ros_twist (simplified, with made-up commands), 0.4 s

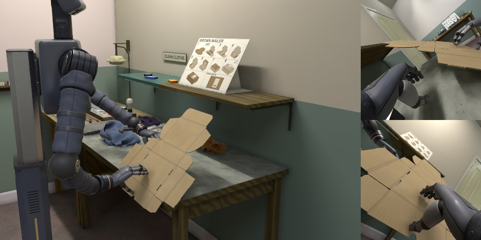R 306 -79 17, 78 12 -61, 60 12 79, 85, tips 15 -4 124, 21 96 126, 4 96 126, -12 97 122, -28 97 106. L 475 153 61, 19 -51 -84, -28 79 -55, 47, tips 15 -16 124, 21 -78 126, 4 -78 125, -12 -78 122, -27 -80 109. Base. Camera -126 -1492 651, 40 89 -24, 91 -41 0

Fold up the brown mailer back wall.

right_twist: {linear: {x: -0.001, y: 0.000, z: 0.000}, angular: {x: 0.00, y: 0.01, z: -0.02}}
right_gripper: {position: 0.082}
right_thumb: {thumb_x: 0.001, thumb_y: 0.003, thumb_z: -0.001}
right_index: {index_x: 0.000, index_y: 0.000, index_z: 0.000}
right_middle: {middle_x: 0.000, middle_y: 0.000, middle_z: 0.000}
right_ring: {ring_x: 0.000, ring_y: 0.000, ring_z: 0.000}
right_little: {little_x: 0.000, little_y: 0.000, little_z: 0.000}
left_twist: {linear: {x: 0.030, y: -0.122, z: -0.010}, angular: {x: -0.20, y: 0.10, z: -0.16}}
left_gripper: {position: 0.047}
left_thumb: {thumb_x: 0.000, thumb_y: 0.000, thumb_z: 0.000}
left_index: {index_x: 0.000, index_y: 0.000, index_z: 0.000}
left_middle: {middle_x: 0.000, middle_y: 0.000, middle_z: 0.000}
left_ring: {ring_x: 0.000, ring_y: 0.000, ring_z: 0.000}
left_little: {little_x: 0.000, little_y: 0.000, little_z: 0.000}
cmd_vel: {linear: {x: 0.000, y: 0.000}, angular: {z: 0.000}}
